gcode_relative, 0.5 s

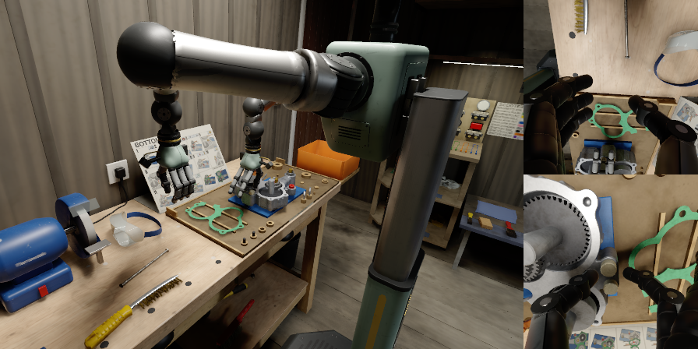R 449 13 119, 0 1 -100, -1 100 1, 29, tips 0 -24 145, 23 96 134, 0 23 146, -23 98 133. L 451 371 232, -1 0 -100, 100 -1 -1, 42, tips 0 31 144, 23 -30 146, 0 -29 146, -23 -29 146. Base. Camera -198 833 632, 54 -74 -40, -80 -60 4

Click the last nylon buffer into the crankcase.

T1 G91 G1 X0.6 Y22.7 Z6.0 A-0.6 B0.0 C0.0 S28.7
T1 M100 (index) 0.0 1.1 -1.3
T1 M100 (ring) 0.0 1.0 -0.5
T2 G91 G1 X-0.2 Y0.7 Z-0.1 A0.0 B0.0 C0.0 S42.1
